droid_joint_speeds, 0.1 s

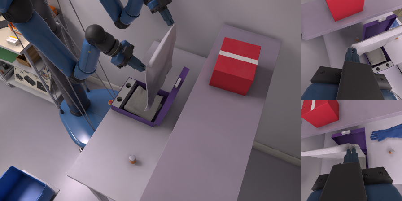R joints -7 20 138 6 -110 10, 551 -132 394, 72 20 -67, 11 -98 -17, 4. L joints 1 22 137 16 -114 -20, 550 164 399, 69 -24 -68, -47 -87 -16, 3. Torso joints 790. Base. Camera 883 -717 1195, -24 48 -84, 90 44 -1

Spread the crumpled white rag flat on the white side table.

[-0.67, 0.19, -0.33, -0.51, 0.07, 0.30, 1.00, 0.51, 0.09, -0.14, 0.05, -0.03, -0.48, 0.99, 0.000, 0.000, 0.000, 0.00]
